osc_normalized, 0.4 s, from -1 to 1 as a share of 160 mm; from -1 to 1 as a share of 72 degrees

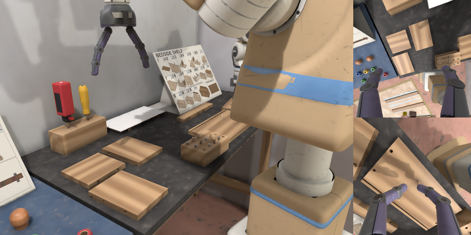R 403 -269 62, 0 0 -100, -84 54 0, 20, tips 0 -19 146, 0 18 147. L 400 250 302, 0 0 -100, 0 -100 0, 126, tips 0 75 146, 0 -74 147. Base. Camera -225 607 430, 70 -61 -36, -66 -75 0

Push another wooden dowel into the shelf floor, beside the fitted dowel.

[0.000, -0.002, -0.040, 0.000, 0.000, 0.000, 0.67, 0.000, 0.000, 0.000, 0.000, 0.000, 0.000, 0.000, 0.000, 0.000, 0.000, 0.000, 0.000, -1.00, 0.000, 0.000, 0.000, 0.000, 0.000, 0.000, 0.000, 0.000, 0.000]
